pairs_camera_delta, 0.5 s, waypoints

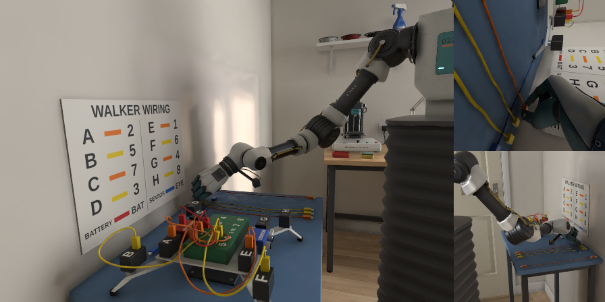R -101 166 876, -66 65 36, -35 16 -92, 1, tips 15 35 124, 16 57 126, 7 44 65, -9 41 58, -21 40 53. Base. Camera 324, -4 -99 -16

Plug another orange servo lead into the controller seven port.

position x=-2 y=-109 z=-18 rotation rx=-10.2 ry=+11.0 rz=-2.6 grip=-1 thumb thumb_x=+1 thumb_y=+8 thumb_z=-3 index index_x=+1 index_y=-7 index_z=-3 middle middle_x=+0 middle_y=+1 middle_z=-2 ring ring_x=-1 ring_y=+2 ring_z=-2 little little_x=+0 little_y=+1 little_z=-1 | base forward=+0 left=+0 turn_left=+0.0
